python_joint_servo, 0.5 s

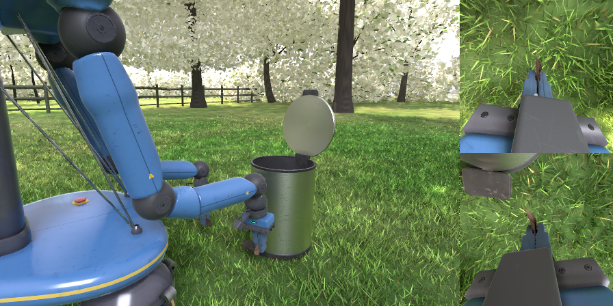R joints -1 10 81 1 -81 -17, 534 -208 114, 17 2 -99, 31 -95 4, 6. L joints -12 15 68 1 -80 -73, 527 116 84, 6 -2 -100, -99 -8 -6, 6. Torso joints 54. Camera -70 -820 610, 60 77 -21, 79 -62 0
right.servo_j([-0.009, 0.171, 1.413, 0.014, -1.412, -0.305])
right.gripper.move(0.006)
left.servo_j([-0.214, 0.269, 1.193, 0.011, -1.396, -1.274])
left.gripper.move(0.006)
torso.move(0.054)

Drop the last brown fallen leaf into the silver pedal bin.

right.servo_j([-0.008, 0.109, 1.681, 0.018, -1.484, -0.298])
right.gripper.move(0.007)
left.servo_j([-0.228, 0.237, 1.394, 0.021, -1.492, -1.260])
left.gripper.move(0.007)
